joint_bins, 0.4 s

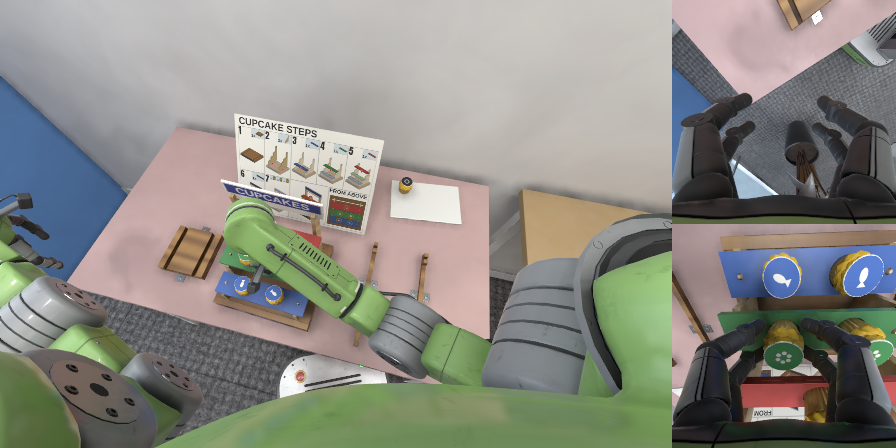R joints -47 -21 68 61 45 -136 33, 366 80 152, 8 -4 -100, 44 90 0, 37, tips 18 -27 146, 18 26 146, -18 26 147, -18 -26 147. L joints 45 11 73 27 58 -145 45, 434 555 265, 0 0 -100, -85 -53 0, 71, tips 18 44 146, 18 -43 146, -18 -44 147, -18 44 146. Torso joints 761. Base. Camera 97 -9 829, 47 -8 -88, -17 -98 0

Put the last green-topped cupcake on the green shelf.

128 125 144 123 138 114 138 95 128 123 128 128 133 128 128 133 128 128 123 128 128 128 128 128 128 128 128 146 128 128 128 128 128 128 128 128 128 128 128 128 128 128 128 128
